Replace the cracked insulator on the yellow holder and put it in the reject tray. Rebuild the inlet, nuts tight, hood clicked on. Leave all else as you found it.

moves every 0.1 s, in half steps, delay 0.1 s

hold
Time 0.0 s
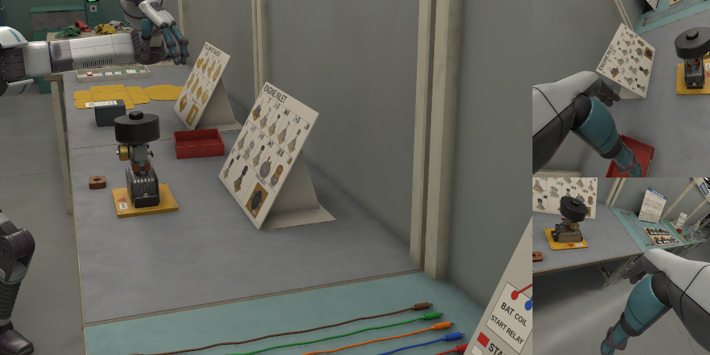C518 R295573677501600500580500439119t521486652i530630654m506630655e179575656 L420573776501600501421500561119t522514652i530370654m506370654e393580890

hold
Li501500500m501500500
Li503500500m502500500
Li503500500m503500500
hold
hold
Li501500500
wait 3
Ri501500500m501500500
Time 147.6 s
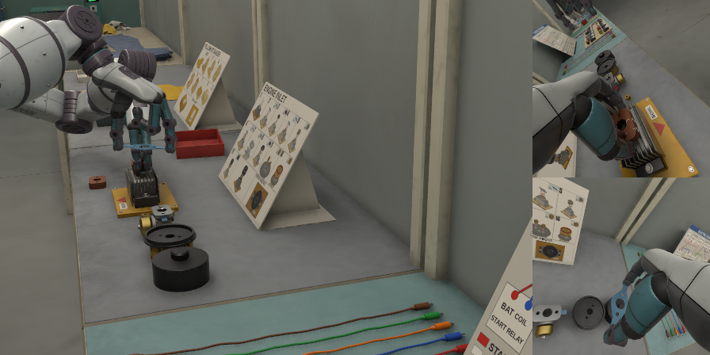C518 R435589596500600500597500476063t522501654i521612655m509556578e350557504 L416624683500600500475500597061t522482653i533401655m509401655e348617789

L501442502
L499432502
L501426502
L501426502
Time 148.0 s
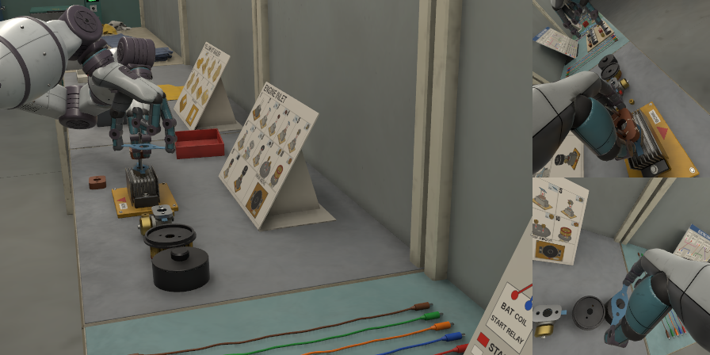C518 R435589596500600500597500476063t521501653i521613655m509556578e351557504 L416614683501600500475500597061t522482653i533401655m509401655e352612789

L501426504e525454500
L503428510500498500500e520454505
L506438531500494500500
L513454559500486500500
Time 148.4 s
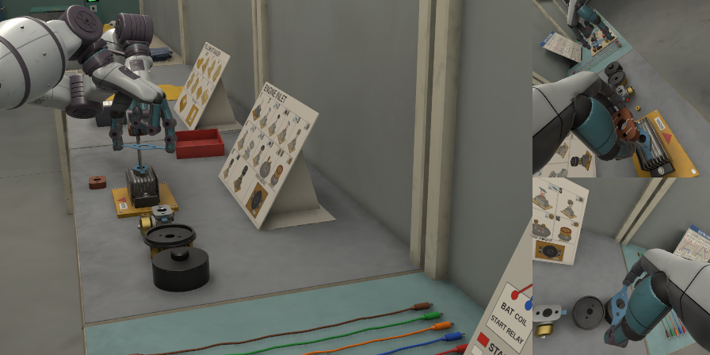C518 R435589596500600500597500476063t521501653i521613655m509556578e351557504 L416599683501600500474500597061t522482653i533401655m509401655e357603789

L519476590500478500500
L526496615500472500500t500486498i500508499
L526516625500468500500
L526528625502468499500
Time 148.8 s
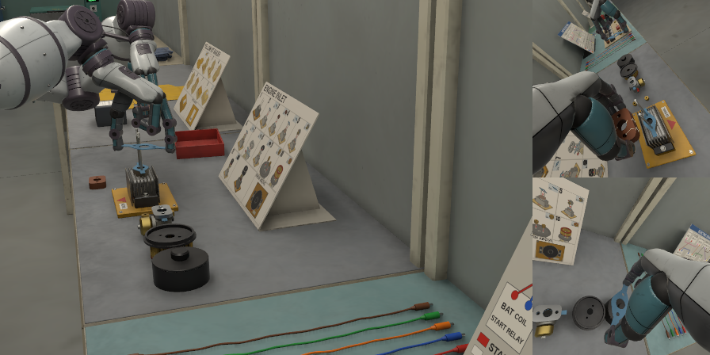C518 R435589596500600500597500476063t521501653i521613655m509556578e350557504 L420593701501600500460500592061t522483653i534402655m509402655e350600798

L528536625502468499500
L528540623502468499500
L528544623502468499500e429502545
L526542623502468499500
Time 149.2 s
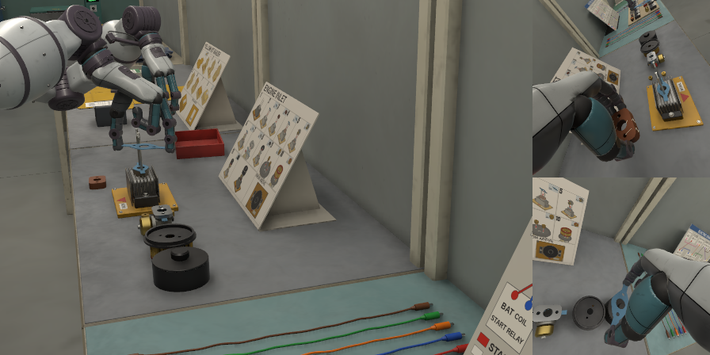C518 R435589596500600500597500476063t521501653i521613655m509556578e350557504 L426600727501600500440500580061t521483653i534402655m509402655e334602809

L526540625502468499500
Rt501509501 L526542623500468500500
L528542623502468499500
L528544623502466499500
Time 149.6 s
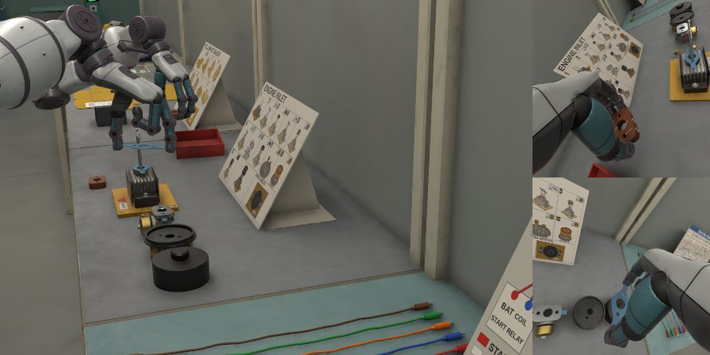C518 R435589596501600500597500476063t521501653i521613655m509556578e350557504 L432609753500600500423500564061t521483653i534402655m509402655e321603817

L528542623502466499500e459496519
L528542623502468499500
L528540623502468499500
L527542619502468499500
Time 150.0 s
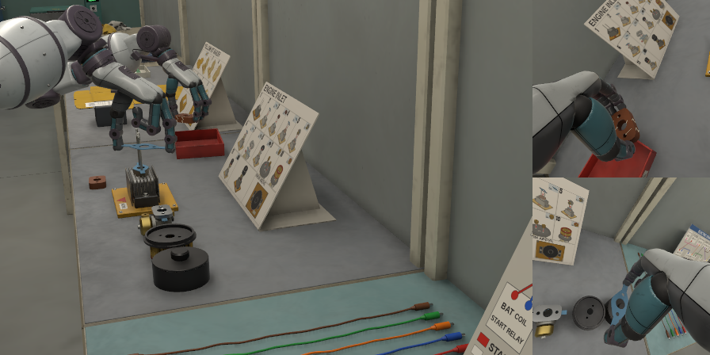C518 R435589596500600500597500476063t521501653i521613655m509556578e350557504 L438617779500600500410500544061t521483653i534402655m509402655e313602821

L523546606502472499500
L520548584501478498500
L513546550501486498500
L506540521
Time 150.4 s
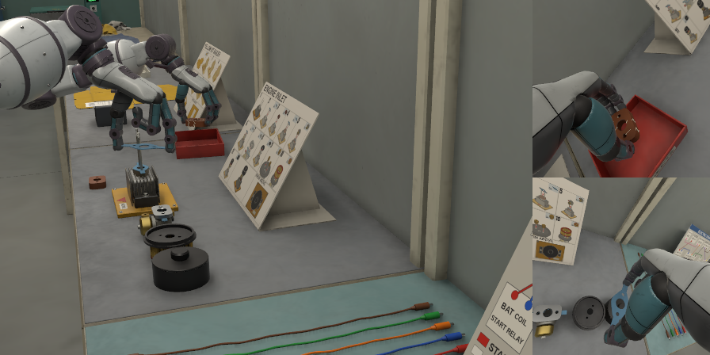C518 R435589596500600500597500476063t521501653i521613655m509556578e350557504 L443627801499600500403499525061t521483653i534402655m509402655e309604821

L503524503502498499500
hold
L499500498502500499500
hold
